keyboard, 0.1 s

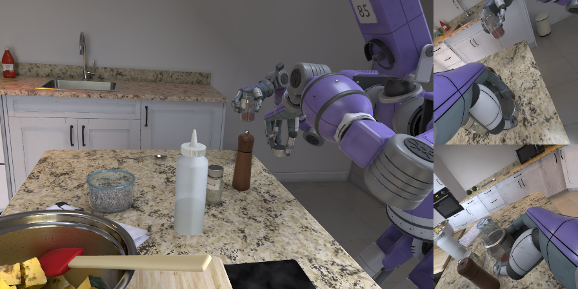R 122 228 1141, -5 48 -88, -100 3 8, 39, tips 16 20 124, 23 73 125, 7 74 125, -10 43 56. L 193 271 871, 9 99 4, 45 -1 -89, 32, tips 16 -23 124, 24 -69 125, 7 -72 125, -10 -43 55. Camera 1353, 2 30 95, 100 -8 0

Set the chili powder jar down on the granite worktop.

R> a3 f23 s4 e2 j1 x15 L> a4 f19 w3 e5 j1 x15
